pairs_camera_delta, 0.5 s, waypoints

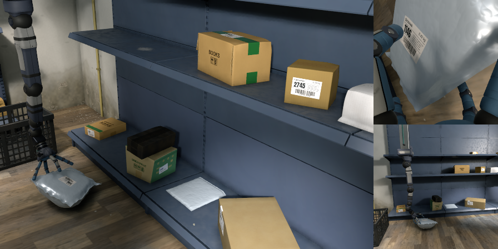R -721 266 2189, 45 89 -8, -59 36 72, 124, tips 0 -70 147, 114 0 129, 0 70 147, -115 0 129. Base. Camera 1217, 1 -93 -38

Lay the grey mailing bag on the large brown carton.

position x=+16 y=-12 z=-19 rotation rx=-2.5 ry=+1.1 rz=-2.8 grip=-3 thumb thumb_x=+0 thumb_y=+0 thumb_z=+0 index index_x=+0 index_y=+0 index_z=+0 middle middle_x=+0 middle_y=-3 middle_z=+0 ring ring_x=+0 ring_y=+0 ring_z=+0
